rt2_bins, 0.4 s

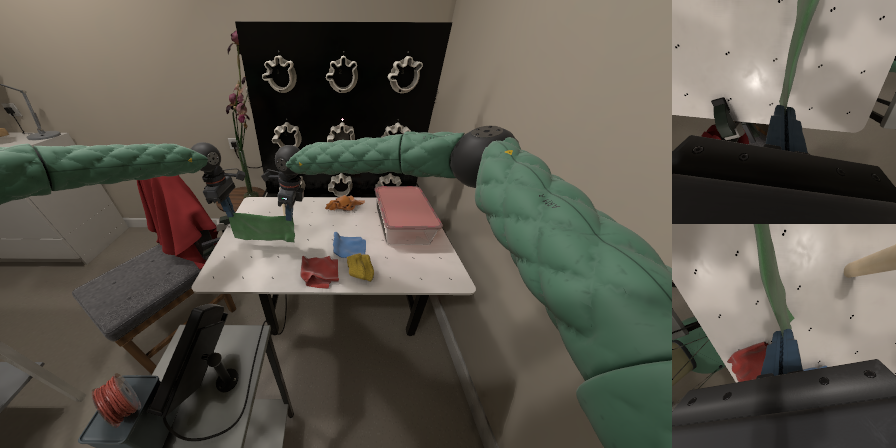R 848 196 147, 0 12 -99, 100 -7 0, 2. L 863 411 145, -1 -12 -99, -100 7 0, 2. Base. Head 2 36. Camera 154 9 637, 80 3 -60, 4 -100 0

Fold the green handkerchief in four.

0 128 128 128 128 128 128 255 128 128 128 128 128 128 248 128 128 128 128 128
